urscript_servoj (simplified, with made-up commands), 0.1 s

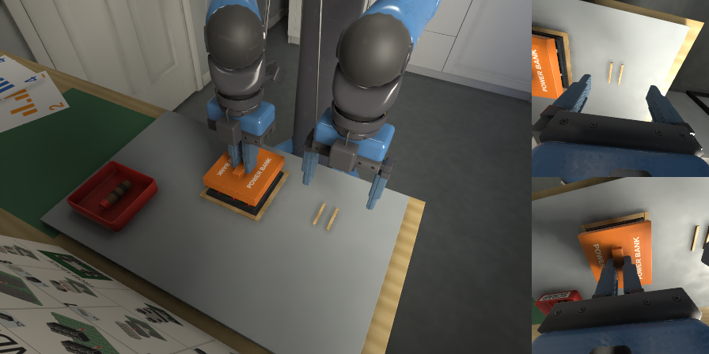R joints -30 18 72 0 -90 34, 484 13 76, 0 0 -100, 9 100 0, 15. L joints -5 8 89 0 -96 0, 490 183 94, 2 0 -100, 9 100 0, 94. Torso joints 787. Base. Camera 850 210 501, -61 -26 -75, -39 92 0
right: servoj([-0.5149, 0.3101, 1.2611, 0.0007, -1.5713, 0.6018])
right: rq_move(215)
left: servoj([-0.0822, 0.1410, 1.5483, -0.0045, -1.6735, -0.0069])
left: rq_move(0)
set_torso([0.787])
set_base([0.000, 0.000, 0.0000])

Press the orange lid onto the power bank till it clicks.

right: rq_move(255)
set_base([0.000, 0.000, -0.0001])
